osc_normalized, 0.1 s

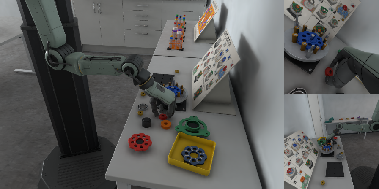R 347 436 19, 0 0 -100, 44 90 0, 22, tips 19 27 148, 20 85 150, 8 53 90, -13 48 80. Base. Camera 1046 167 603, -81 20 -54, 25 97 -2

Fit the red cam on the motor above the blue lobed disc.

[0.000, 0.000, 0.000, 0.000, 0.000, 0.000, 0.62, 0.000, 0.010, 0.000, 0.000, 0.000, 0.000, 0.000, 0.000, 0.000, 0.000, 0.000, 0.000, 0.000, 0.000, 0.000]
